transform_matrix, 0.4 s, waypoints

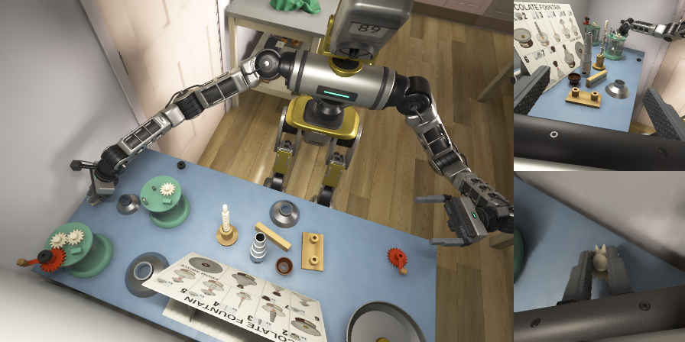R 524 -699 41, 42 -50 -75, -77 -64 0, 18. L 393 306 235, 27 -96 -7, -96 -26 -8, 110. Base. Camera 791 -78 926, -51 -11 -85, -27 96 4
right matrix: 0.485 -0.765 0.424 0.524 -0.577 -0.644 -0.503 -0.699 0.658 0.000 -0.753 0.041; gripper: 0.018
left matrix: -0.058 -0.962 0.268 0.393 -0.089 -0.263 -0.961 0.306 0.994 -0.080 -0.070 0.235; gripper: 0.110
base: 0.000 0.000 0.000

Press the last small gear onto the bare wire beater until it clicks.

right matrix: 0.638 -0.528 0.560 0.503 -0.399 -0.849 -0.346 -0.585 0.658 -0.002 -0.753 0.153; gripper: 0.000
left matrix: -0.059 -0.962 0.268 0.393 -0.089 -0.263 -0.961 0.307 0.994 -0.080 -0.070 0.235
